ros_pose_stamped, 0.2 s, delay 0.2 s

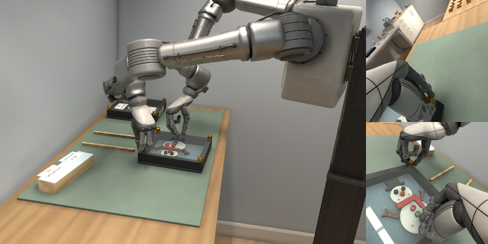R 509 15 71, -25 5 -97, 73 66 -16, 5, tips 17 40 134, 25 61 135, 7 61 135, -11 43 72. L 554 222 67, 0 -1 -100, 87 -50 1, 9, tips 16 -37 134, 26 -63 135, 6 -62 135, -11 -45 61. Base. Camera -134 1256 635, 43 -83 -35, -88 -48 6
right_pose: {position: {x: 0.5093, y: 0.0151, z: 0.0706}, orientation: {x: -0.409, y: -0.903, z: 0.029, w: 0.127}}
right_gripper: {position: 0.0048}
right_thumb: {thumb_x: 0.0168, thumb_y: 0.0401, thumb_z: 0.1343}
right_index: {index_x: 0.0254, index_y: 0.0613, index_z: 0.1355}
right_middle: {middle_x: 0.0068, middle_y: 0.0609, middle_z: 0.1353}
right_ring: {ring_x: -0.0107, ring_y: 0.0431, ring_z: 0.0717}
left_pose: {position: {x: 0.5542, y: 0.2220, z: 0.0668}, orientation: {x: 0.865, y: 0.502, z: -0.003, w: 0.006}}
left_gripper: {position: 0.0091}
left_thumb: {thumb_x: 0.0163, thumb_y: -0.0371, thumb_z: 0.1341}
left_index: {index_x: 0.0257, index_y: -0.0627, index_z: 0.1352}
left_middle: {middle_x: 0.0061, middle_y: -0.0621, middle_z: 0.1346}
left_ring: {ring_x: -0.0106, ring_y: -0.0449, ring_z: 0.0614}
base: {forward: 0.0000, left: 0.0000, turn_left: 0.000}

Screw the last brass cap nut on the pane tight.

right_pose: {position: {x: 0.5090, y: 0.0143, z: 0.0651}, orientation: {x: -0.409, y: -0.903, z: 0.030, w: 0.129}}
right_gripper: {position: 0.0144}
right_thumb: {thumb_x: 0.0172, thumb_y: 0.0399, thumb_z: 0.1344}
right_index: {index_x: 0.0254, index_y: 0.0614, index_z: 0.1355}
right_middle: {middle_x: 0.0082, middle_y: 0.0800, middle_z: 0.1415}
right_ring: {ring_x: -0.0107, ring_y: 0.0431, ring_z: 0.0718}
left_pose: {position: {x: 0.5529, y: 0.2205, z: 0.0675}, orientation: {x: 0.998, y: 0.069, z: 0.000, w: 0.002}}
left_gripper: {position: 0.0000}
left_thumb: {thumb_x: 0.0182, thumb_y: -0.0575, thumb_z: 0.1264}
left_index: {index_x: 0.0240, index_y: -0.0529, index_z: 0.1316}
left_middle: {middle_x: 0.0061, middle_y: -0.0561, middle_z: 0.1316}
left_ring: {ring_x: -0.0106, ring_y: -0.0459, ring_z: 0.0604}
